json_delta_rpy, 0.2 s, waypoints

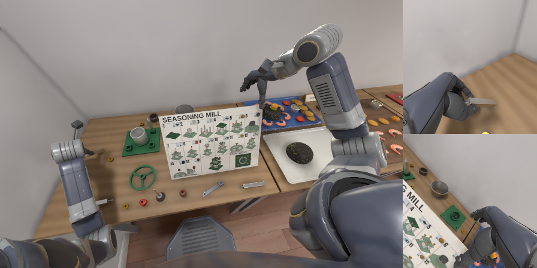R 503 -278 301, 0 0 -100, 97 25 0, 96, tips 15 -12 123, 21 106 124, 4 106 125, -13 107 122, -28 104 102. L 504 455 76, 41 -6 -91, -15 -99 0, 5, tips 15 -32 125, 16 -59 126, 6 -44 70, -10 -41 62, -21 -39 56. Base. Camera 108 -13 622, 61 -10 -79, -17 -99 0

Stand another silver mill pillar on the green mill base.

{"right": {"position": {"x": 0.1, "y": -0.1, "z": -0.1}}, "left": {"position": {"x": 14.7, "y": -2.5, "z": 9.8}, "rotation": {"roll": -0.5, "pitch": -2.9, "yaw": 0.0}, "grip": 0.00, "thumb": {"thumb_x": 0.4, "thumb_y": -5.0, "thumb_z": -1.1}, "index": {"index_x": 0.2, "index_y": 5.1, "index_z": -1.4}, "middle": {"middle_x": -0.1, "middle_y": 0.1, "middle_z": -0.2}, "ring": {"ring_x": -0.1, "ring_y": -0.2, "ring_z": -0.1}, "little": {"little_x": 0.5, "little_y": 0.6, "little_z": 0.0}}, "base": {"forward": -0.1, "left": 0.0, "turn_left": 0.0}}
